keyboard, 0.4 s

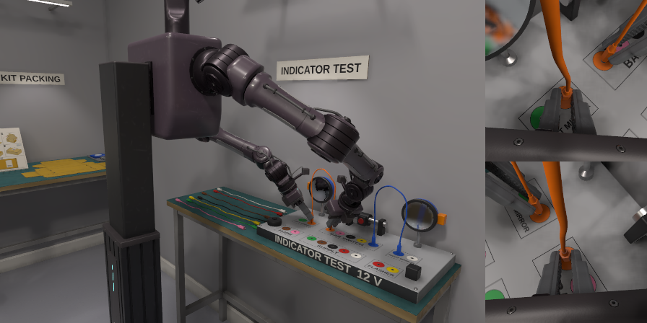R 320 453 1117, -19 79 59, 96 2 28, 12. L 253 450 1186, 61 79 -6, -9 -1 -100, 12. Base. Camera 1316, 0 21 98, 100 -1 0

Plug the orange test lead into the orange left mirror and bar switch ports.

R> f6 s1 x12 L> a2 f7 w1 j1 x12
